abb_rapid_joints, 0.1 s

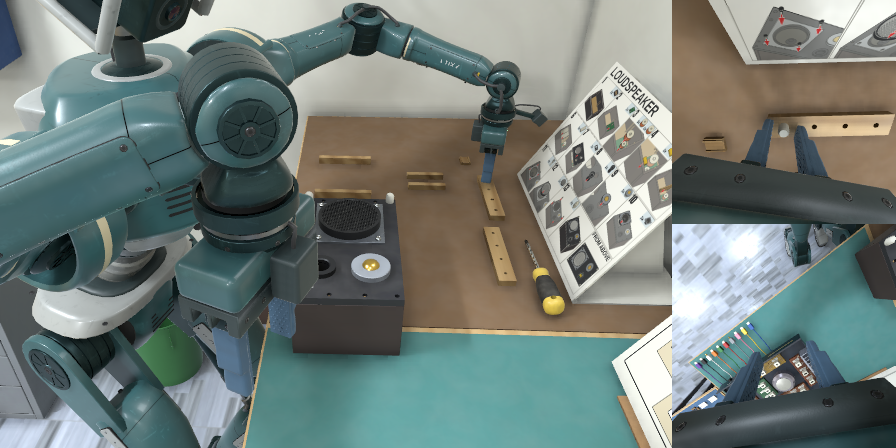R joints 143 60 -114 103 -60 106 45, 382 -311 309, 0 1 -100, 5 100 1, 56. L joints 106 72 -123 72 -79 75 3, 450 549 30, 0 -1 -100, 9 -100 1, 29. Torso joints 319. Base. Camera 559 -591 656, -31 76 -57, 93 38 0
T_ROB_R: MoveAbsJ [143.0,60.4,-114.3,103.3,-60.0,106.4,44.7], vmax, fine, tool0;
T_ROB_R: g_MoveTo 56.4;
T_ROB_L: MoveAbsJ [105.9,71.8,-122.8,72.2,-79.3,75.0,2.7], vmax, fine, tool0;
T_ROB_L: g_MoveTo 28.5;
Set_torso [319.2];
Set_base [0.0,0.0,0.0];

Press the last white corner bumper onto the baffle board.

T_ROB_L: MoveAbsJ [106.1,71.9,-122.8,72.2,-79.3,75.2,2.7], vmax, fine, tool0;
T_ROB_L: g_MoveTo 0.0;
Set_base [-0.1,0.1,0.0];
